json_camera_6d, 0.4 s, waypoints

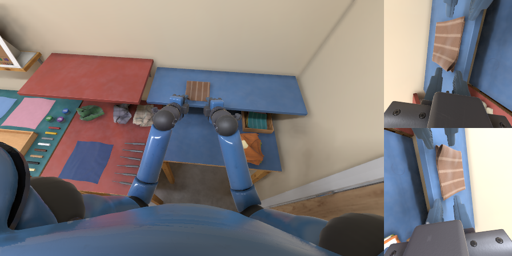R 79 -117 747, -17 -49 86, 2 -87 -49, 23. L -35 -130 752, 28 -47 84, -7 86 50, 23. Base. Camera 1754, 0 -52 -86
{"right": {"position": [0.079, -0.117, 0.747], "rotation": [-0.985, 0.069, -0.158, 0.018, -0.870, -0.492], "gripper": 0.023}, "left": {"position": [-0.035, -0.130, 0.752], "rotation": [0.959, 0.197, -0.205, -0.071, 0.863, 0.501], "gripper": 0.023}, "base": [0.000, 0.000, 0.000]}

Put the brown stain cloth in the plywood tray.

{"right": {"position": [0.080, -0.104, 0.748], "rotation": [-0.990, 0.067, -0.123, 0.009, -0.846, -0.532], "gripper": 0.023}, "left": {"position": [-0.036, -0.139, 0.750], "rotation": [0.959, 0.117, -0.257, 0.001, 0.909, 0.418], "gripper": 0.023}, "base": [0.000, 0.000, 0.000]}
